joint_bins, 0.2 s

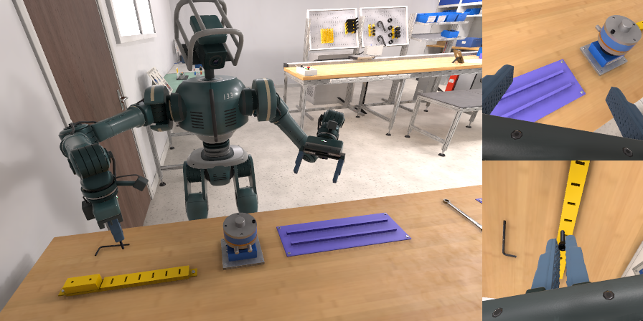R joints 88 39 -78 73 -95 100 -80, 560 -265 165, 0 -1 -100, 92 40 0, 9. L joints 7 38 24 129 -107 88 -17, 431 294 193, 64 -50 -58, -62 -79 -1, 110. Torso joints 403. Base. Camera 1036 -2 604, -87 10 -48, 13 99 -4

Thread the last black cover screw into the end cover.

131 112 129 133 131 133 126 1 128 128 128 128 128 128 128 254 128 128 128 128
